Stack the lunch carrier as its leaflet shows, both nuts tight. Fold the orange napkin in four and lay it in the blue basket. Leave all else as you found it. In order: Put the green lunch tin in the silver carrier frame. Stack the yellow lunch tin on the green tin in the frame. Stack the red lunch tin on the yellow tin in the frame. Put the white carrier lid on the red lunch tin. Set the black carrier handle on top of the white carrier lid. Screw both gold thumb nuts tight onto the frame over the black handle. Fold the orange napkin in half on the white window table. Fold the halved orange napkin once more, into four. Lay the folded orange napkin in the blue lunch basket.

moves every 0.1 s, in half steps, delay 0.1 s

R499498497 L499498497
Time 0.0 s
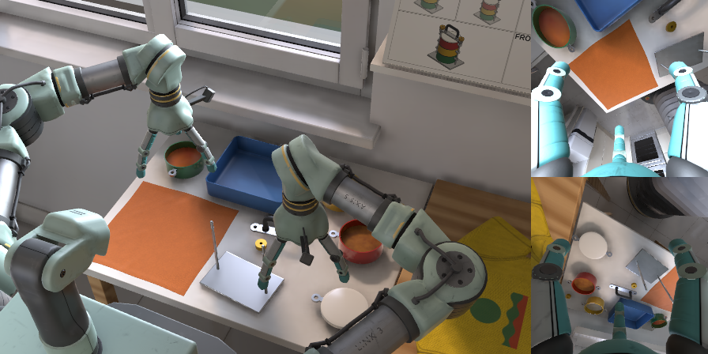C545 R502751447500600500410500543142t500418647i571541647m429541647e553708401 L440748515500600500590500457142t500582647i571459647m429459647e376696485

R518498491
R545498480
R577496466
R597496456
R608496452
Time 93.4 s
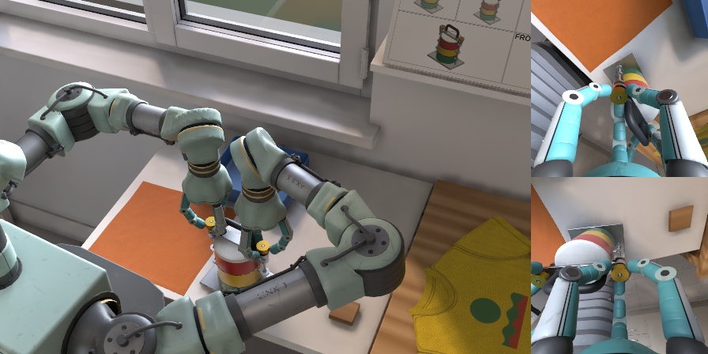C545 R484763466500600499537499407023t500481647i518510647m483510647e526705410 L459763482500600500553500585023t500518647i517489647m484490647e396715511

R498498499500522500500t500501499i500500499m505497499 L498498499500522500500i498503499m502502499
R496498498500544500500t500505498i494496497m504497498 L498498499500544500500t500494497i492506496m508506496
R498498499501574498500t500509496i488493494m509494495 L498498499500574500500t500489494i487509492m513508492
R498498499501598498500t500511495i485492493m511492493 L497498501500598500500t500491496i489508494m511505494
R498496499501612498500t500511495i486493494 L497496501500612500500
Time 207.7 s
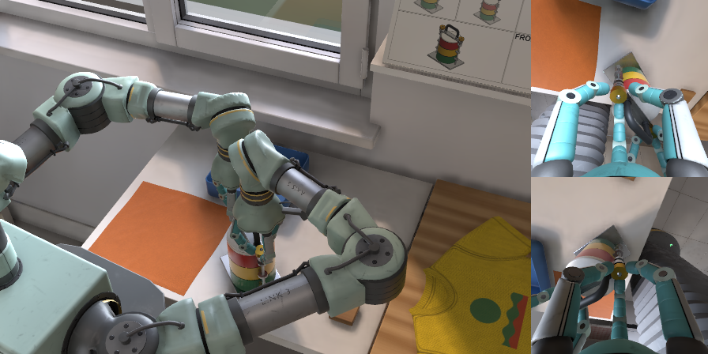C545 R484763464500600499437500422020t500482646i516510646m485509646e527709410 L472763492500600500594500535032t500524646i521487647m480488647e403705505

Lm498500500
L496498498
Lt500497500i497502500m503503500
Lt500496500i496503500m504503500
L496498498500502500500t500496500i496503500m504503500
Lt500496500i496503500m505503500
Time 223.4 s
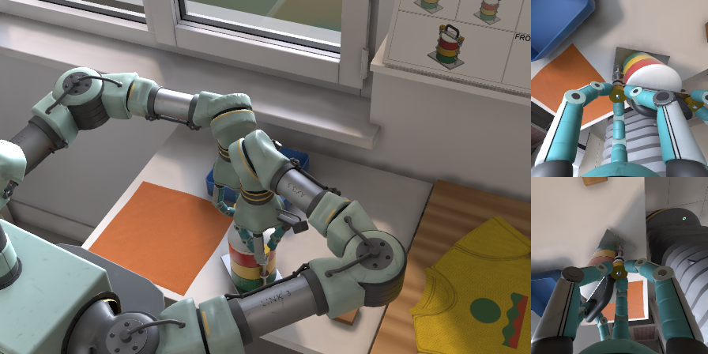C545 R484764465500600500410500456018t500481646i516507646m490511645e527712410 L472763492500600500589500454019t500516646i518491647m487491646e403701504

L496498500500486500500t500501500i501500500m499500500
L496498500500448500500t500502500i502499500m498499500
Rt501520489m513480489 L497498501500410500500t500503500i502498500m497498500
L498498499500382500500t500503500i503498500m497498500e503524504
L498498499500380500500t500505500i503498500m495497500
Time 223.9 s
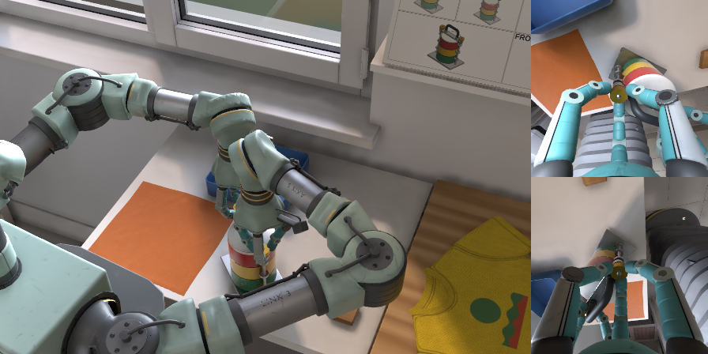C545 R484764464500600499410500456018t500482646i516508646m489510646e527712410 L472763492500600500600500499026t500520646i521489647m483490646e403703504

Rt501520489i478487486m513479488 L497498496500416500500t500505500i501499500m496498500
Lt500503500
L496498498500490500500
Rt501520489i478488486m512478488 L496498498500498500500m499500500
hold
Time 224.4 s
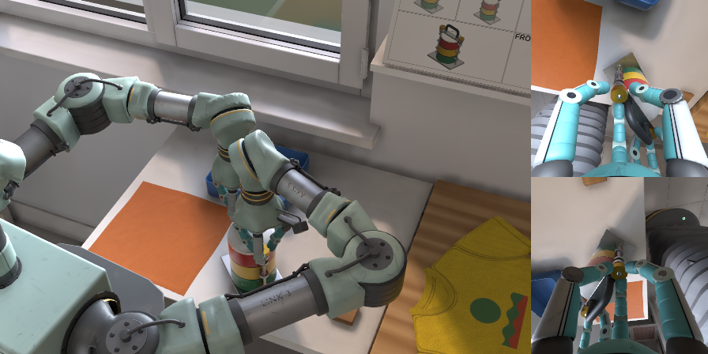C545 R484764464500600500410500456018t500482646i515508646m488510646e527712410 L472763492500600500593500536033t500524647i522488647m479488646e403705505

hold
L500498500500502500500t500496500i495502499m503502500
Rt501520489m511477488 Lt500495500i494503499m504502500
L501498498500502500500t500495500m504502500
L498498499500508500500t500495500i496502500m504503500
L498498499500528500500t500495500i501500500m504503500
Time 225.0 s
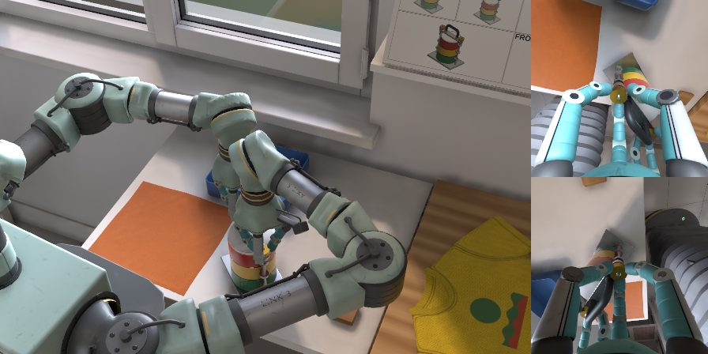C545 R484764464500600499410500456018t500481646i513509645m486508646e527712410 L473763492500600500594500535024t500519647i518490647m483489646e403705505

L498498499500554500500t500499500m504503500
Rt501521488i481487487m514480488 L498498499500576500500t500497498i495504497m504502498
L498496499501588498500t500491495i486509493m511505494
L497496501501592498500t500486493i480513489m517508490
L498496499499588497500i482514490
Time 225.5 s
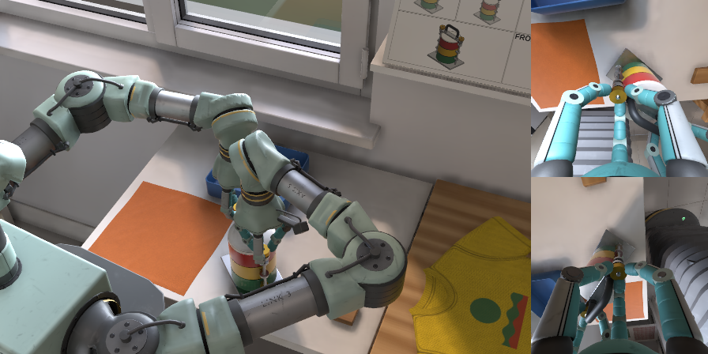C545 R484764464500600499410500456018t500481646i513510645m486508646e527712410 L473764492500600500599500486021t500517646i516487646m484493646e403703504

L498496499500560500500t500485493i483517489m521507489
L498496499500530500500t500487494i486518490m519503491
Rt501521489i482486488m513480489 Lt500487494i487519490m521501491
Lt500485493i484521488m523501489
Lt500484492i482523486m526502487
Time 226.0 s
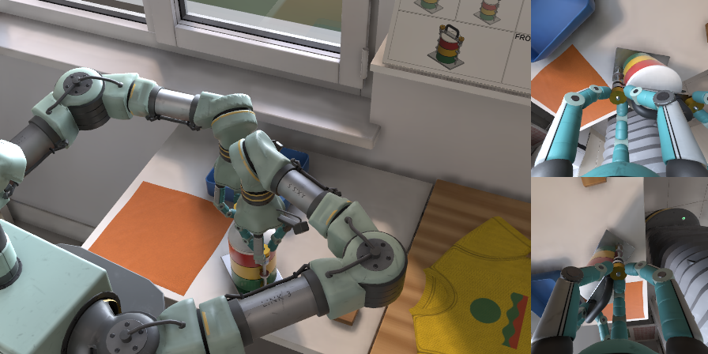C545 R484764464500600499410500456018t500481646i513509645m486508646e527712410 L473764492500600500589500454019t500515646i514486646m484496646e403701504

Lt500483491i480523484m526503486
Lm526503486
L496496500500498500500t500491496i488511493m513504494
L496496500500492500500t500500501i499499500m500501500
L497496501500468500500t500502500i500498500m499500500
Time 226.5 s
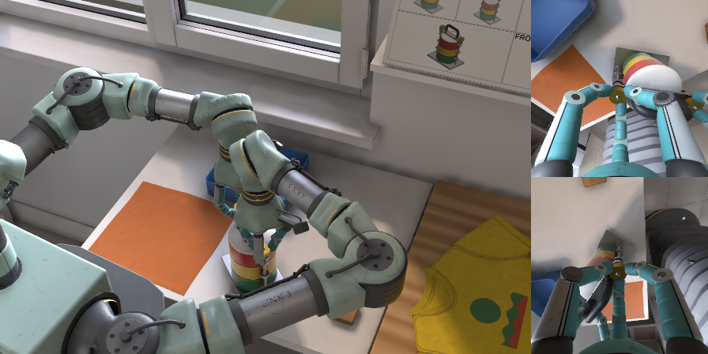C545 R484764464500600499410500456018t500481646i513509645m485507646e527712410 L473764492500600500589500454019t500516646i516489647m484495646e403701504

Rt501522488i483486488 L498496499500428500500t500502500i501498500m498498500e502516501
L498498499500396500500t500503499i502498499m498498499
L496498498500376500500t500505499i504498499m497497499
L496498498500396500500t500505500i504499500m496496500
Rt501522488i484485488m514481488 L496498498500438500500i502501500m498496500
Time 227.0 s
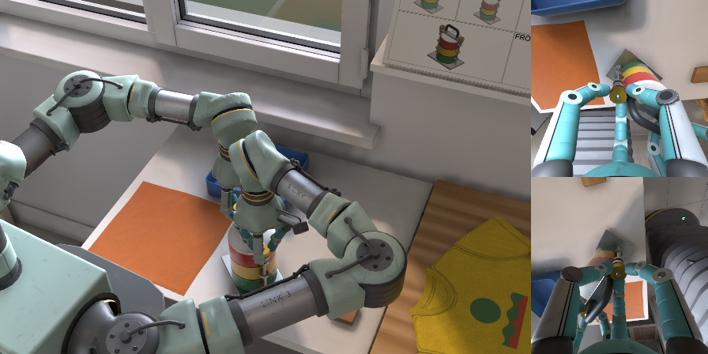C545 R484764464500600499410500456018t500481646i513509645m485507646e527712410 L473763492500600500598500519029t500522646i520486646m480492646e403704504

Lm499497501
L498498499t500501500i500502500
hold
L498498499500500500500
Lt500496500i496503500m504502500
L498498499500502500500
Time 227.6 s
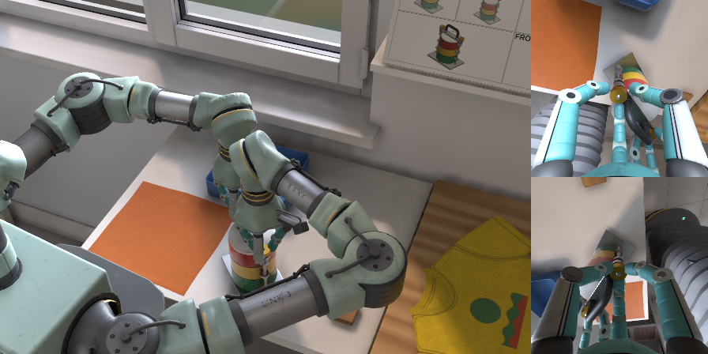C545 R484764464500600499410500457018t500481646i513509645m486507646e527712410 L473763492500600500593500536032t500523646i520488647m479488647e403705504

Lt500496500i496502500m505503500
Ri485484489m514482489 Lt500496500i496502500m505503500
L498496499500516500500t500496500i500499500m504503500
L498498499500542500500t500496501m505503500
L498498499500566500500t500497499i494504498m505503498
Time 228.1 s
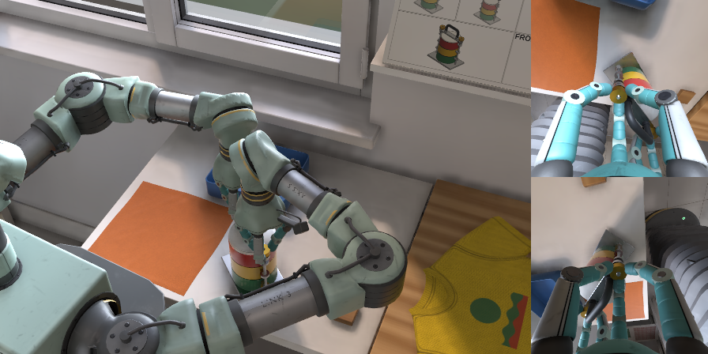C545 R484764464500600499410500457018t500481646i513509646m486507646e527712410 L473763492499600500597501526022t500518647i518488647m485491647e404704504

L496498498501582498500t500492496i486510493m512507493
L496498500501590498500t500488493i480514489m518509489
L497498501500594500500t500487493i481515488m520507488e501500498
L498496499500576500500t500486492i482518487m524505487
L498496499500546500500t500484491i482521486m528504485
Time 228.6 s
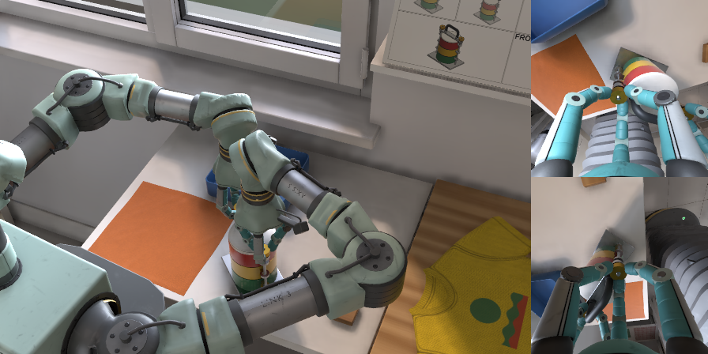C545 R484764464500600499410500457018t500481646i513509646m486507646e527712410 L473764492499600500592501461019t500516646i513486646m483497646e404703504

Lt500483491i482523485m529504484
Lt500484491m530503484
Li483524485m530502484
hold
R498496499500498500500t500512494i492492495m508492495
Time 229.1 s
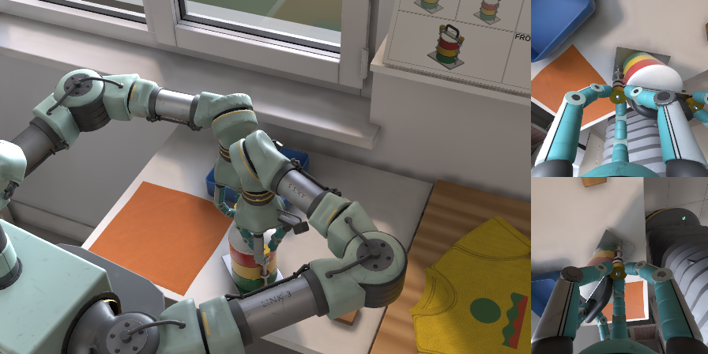C545 R484764464500600499410500457018t500481646i513509646m486507646e527712410 L473764492499600500589501454018t500516645i517490647m486493646e403702504

R498496499500492500500t500501500i500500501m501500500
R498496499500466500500t500499500i501501500m499501500 Li478518484
R498498499500426500500t500498500i503501500m498501500
R498498499500392500500t500497499i504501499m497501499
R496498498500374500500t500497500m497501500 Lt500485492i476516484m525508484
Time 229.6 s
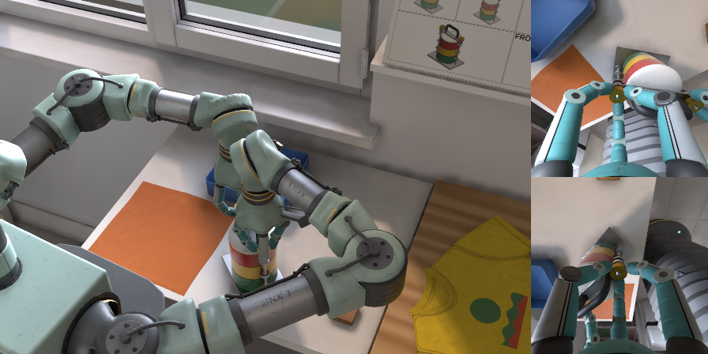C545 R484764464500600500433500426025t500478646i516511646m483509646e527710410 L473764492499600500589501454018t500515645i518492647m487491646e403702504

R496496500500394500500t500497500
R496498498500438500500t500499500i502501500m497502500
R498498499500476500500i503501500
Ri503500501m498502500
hold
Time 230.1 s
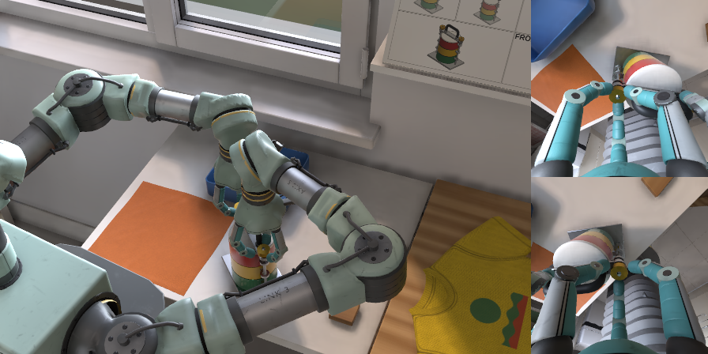C545 R484764464500600500475500403031t500476646i520512646m480511646e527707409 L473764492499600500589501454018t500515645i518491647m487491646e403702504

Li475515484
hold
Rt500503500i496498500m503499500
Rt500504500m504498500
R497498501500502500500i495497500
R499498502500504500500t500504500i495497500m504498500
R497498501500508500500t500504501i498499500m504498501 Li474514484
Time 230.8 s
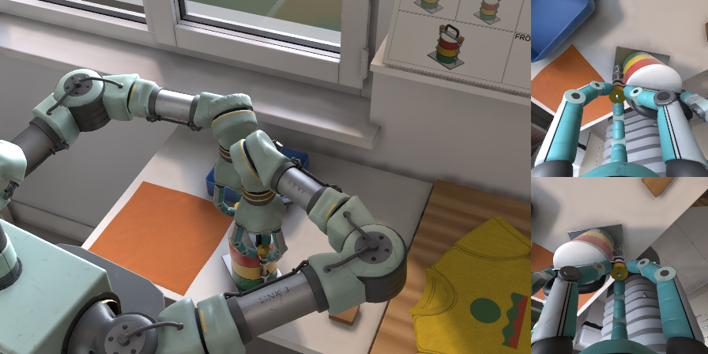C545 R484764464500600500475500403024t500479646i517510647m483510646e527707409 L473764492499600500588501453018t500515645i518491647m487491646e403702504

R498496499500528500500t500504500i500500499m504498500
R498498499501554498500t500503499i493496497m505497498
R498498499501576498500t500509495i484490492m513492492
R498498499500590500500t500513493i481489489m516489489
R498498499500594500500i482491490m514488490
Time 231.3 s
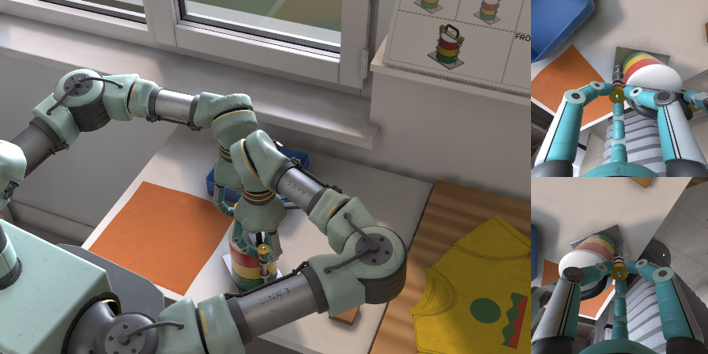C545 R484764464500600500442500418020t500481647i516507646m487511646e527709410 L473764492500600500588500453018t500515645i518491647m487491646e403702504

R498496499500590500500t500515492i479492488m514485489
R498496499500562500500t500517491i476493487m515482488
R498496499500532500500t500518490i474495486m517479485
Rt500517491i475497487m517478485 Lt500486493i473513483m524509485
Ri474498487m516477485
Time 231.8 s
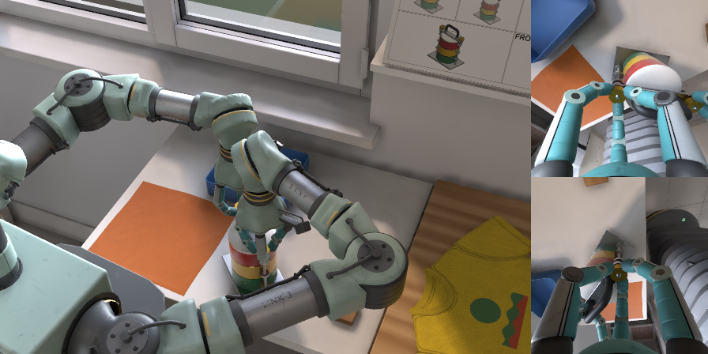C545 R485764464500600500410500456018t500483645i515503645m488513646e528712410 L473764492500600500589500453018t500515645i518491647m487490646e403702504

Ri474499487m516476485
Lt500490495i479510488m519508489
Ri474500487m515475485 L498496499500494500500t500496498i492504497m507502497
L498496499500484500500t500501500i501500500m499500500
Ri473501487m515474484 L498496499500450500500t500502500i501499500m498499500
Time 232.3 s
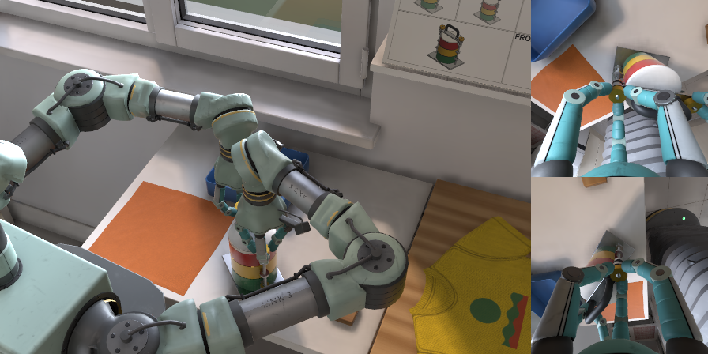C545 R485764464500600500410500456018t500483645i515503645m487512646e528712410 L473763492500600500589500455020t500516645i519490647m487490646e403702504

L496498498500412500500t500503500i502499500m498499500
Ri473502487 L496498498500384500500t500504500i503498500m497498500
L496498498500382500500t500506501i503497500m495498500
L496498500500416500500i501498499m495499500
Ri473503487 Li499499499
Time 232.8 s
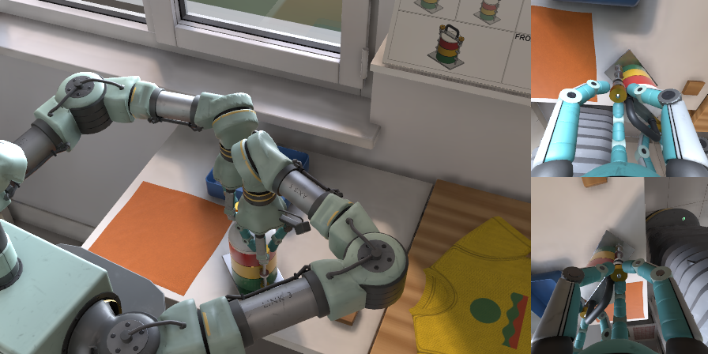C545 R485764464500600499410500456018t500483645i515504645m484510646e528712410 L473763492499600500595501530032t500523646i523488647m481488647e404705504

Lm498500500
L496498498500498500500
Ri473504487m518475483 Lm499500500
hold
Lt500496500i497502500m504502500
L498496499t500495500i496502500m504503500
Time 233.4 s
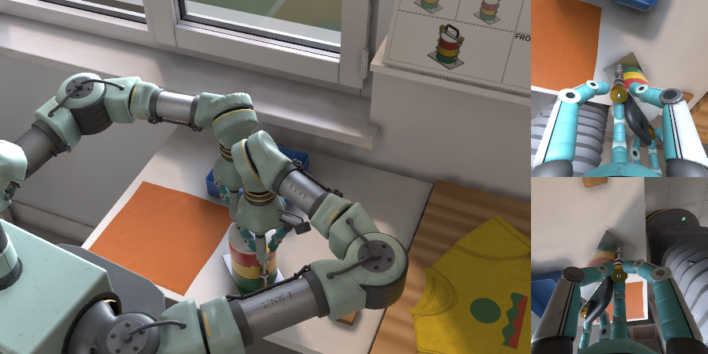C545 R485764464500600499410500456018t500483645i514505645m484509646e528712410 L473764492499600500593501536033t500524646i521487646m479488647e404705504

L499496502500502500500i496502500m504503500
L499496502501504498500t500495500i496502500m504503500
R496496503i476499488m521479483 L499498502501508498500t500495500i501500500m505503500
L497498501500528500500t500501500i501500500
L498498499500554500500t500501500m505504500
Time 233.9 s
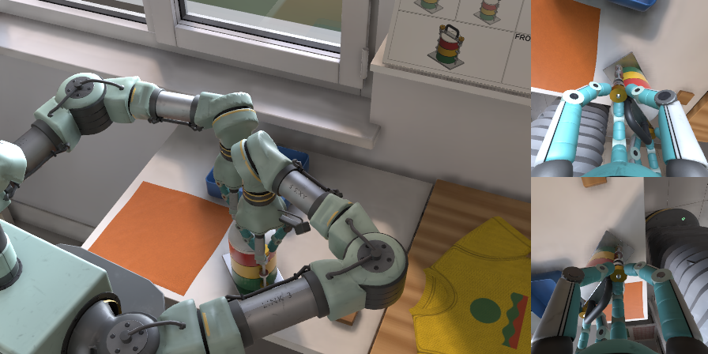C545 R485764464500600499410500456018t500484645i512509646m482507646e528712410 L473763492500600500595500532023t500518647i519488647m485490647e404704504

L498498499500576500500t500495498i495504498m504503498
Ri477498489m522480483 L496498500498588499500t500488495i486508493m513507492
L497498501498592499500t500482492i478514488m520511486
L497498501498590499500i479515487m522510486
L498496499501562498500t500483491i480518487m523509486
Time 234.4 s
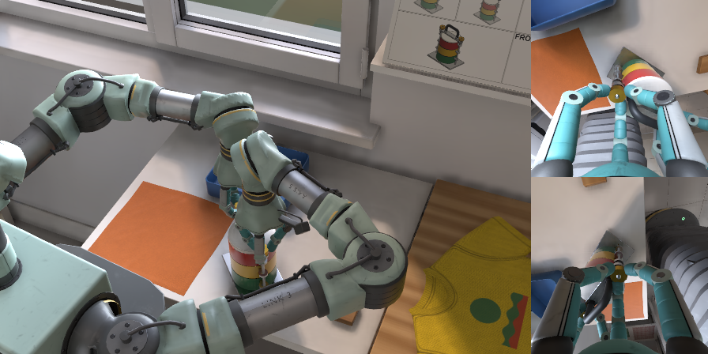C545 R484764464500600499410499456018t500484645i512510646m481507646e527712410 L473763492499600499596500471019t500516646i516485646m485496646e404702504

Rt500515492m523481483 Lt500482490i480521485m526507484
Li482523485m526506485
Ri478497489 L496496498500502500500i483525486m527505485
Lm527504485
Rm524482483 Li484526486m527503485
hold
Li484527485
Lt499482490i485528485m528503484
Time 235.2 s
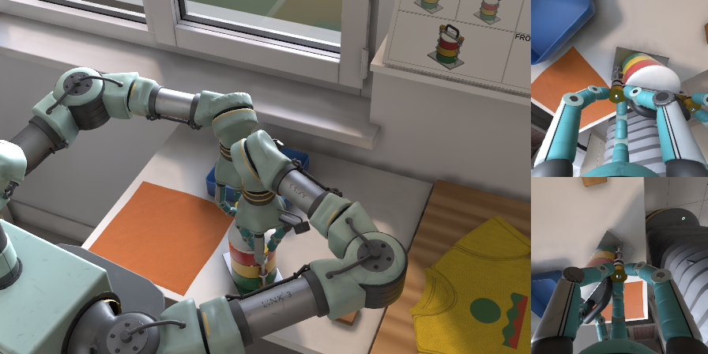C545 R484764464500600499410499456018t500484645i512510646m481508646e528712410 L473763493500600500588500453018t500515646i514484646m486496646e403701504

Rt499514492i479496489m525483482
hold
Lt499482490i485529485m527502485
L497496496
hold
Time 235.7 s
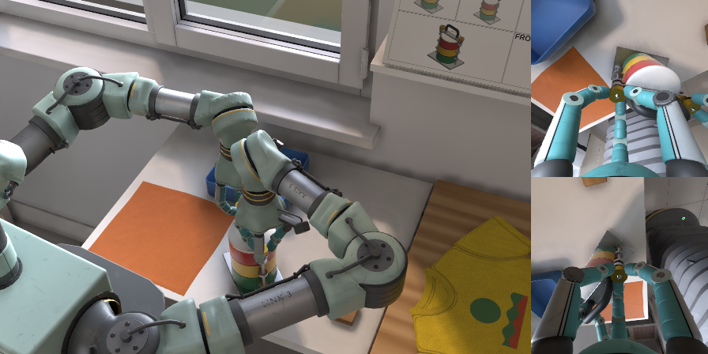C545 R484764464500600499410499456018t500484645i512510646m481508646e528712410 L473763493500600500588500453018t500516646i515486646m487493646e403701504

Rt499514493i480495490m526484482
R498496499501498498500t500507497i490497496m514491493 L497496496500500500500t500490496i491515494m513504494
R497496501501492498500t500500499i499500500m500499500 L499496497500494500500t500499500i499500500m500501500
R496494503501486498500t500499500i501501500m499500500 L499494497500490500500t500502500i501499500m499500500
R496494503500484500500t500498500i502502500m498501500 L499494497499486502500t500503500i502499500m498499500
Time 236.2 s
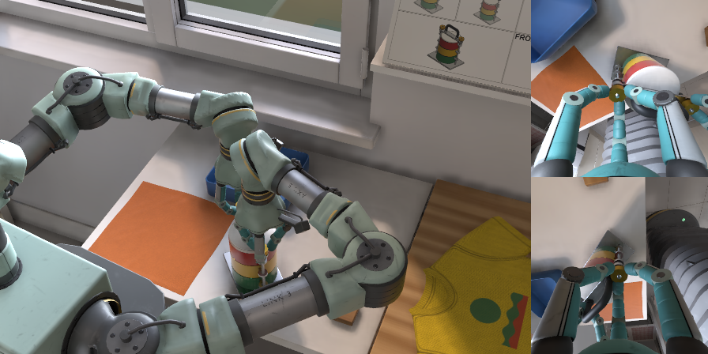C545 R484763465500600500412500452022t500483645i514510647m480509647e527712410 L473763493500600500590500457022t500517647i517484647m486492647e404701503

R496488500500484500500t500497500i502502499m497501499 L498488499500486500500t500504499i503500499m497499499
R496478498500486500500t500494500i507503499m496503499 L496478498500488500500t500508500i506500499m492496499
R496462498500488500500t500494501i508502500m498503500 L496462500500488500500i507501499m492496500
R496444498500490500500i506501500 L496444500500488500500i505502500e502480492
R496432500500490500500t500497501 L496432498500490500500i500503500e502470487
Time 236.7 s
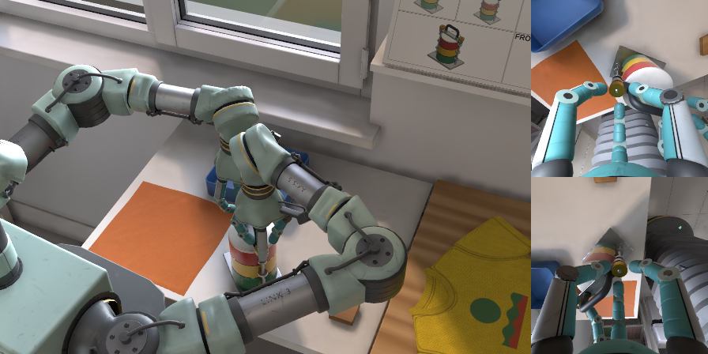C545 R484759465500600500417500444034t500476646i521513646m477512646e527709410 L473759493499600500594501465036t500525646i523484646m479488646e404699503

R496428500500490500500i501500500 L496430498500490500500
R496442500498492499500 L496442498500492500500
R496466498m501501500 L498466499
R496488498500498500500
R498496499
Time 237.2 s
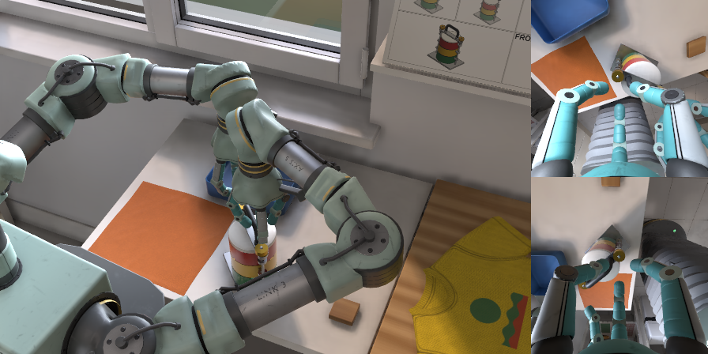C545 R484747465500600499421500439036t500474646i522513646m477513647e525700410 L473747492499600500596500471036t500526646i522487646m477487646e404692500

hold
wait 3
L496498500
hold
hold
hold
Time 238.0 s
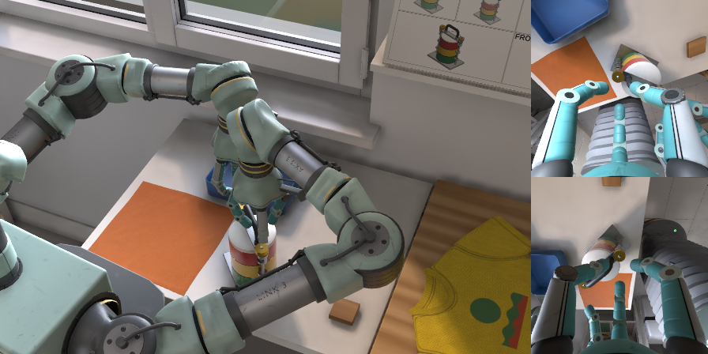C545 R484747465500600500421500439036t500474646i522513646m478513647e526700410 L473747493499600500596501471036t500526646i522487646m477487646e403692500

R474498521500486500500t500501500i499499500m502499500 L468512511500490500500t500499500i499501500m502501500
R452498543500472500500t500507498i492495497m509494497 L438528523500478500500t500493498i491506497m509505497
R432498562498462499500t500502499i498499499m502498499 L407544535498470499500t500498500i498501500m502501500
R425498568499458497500t500507497i491494496m509494496 L393550541498466499500t500492497i491506496m509505496
R425502568501456498500t500498502i502501502m497502502 L388552543500464500500t500502501i503499501m498498501
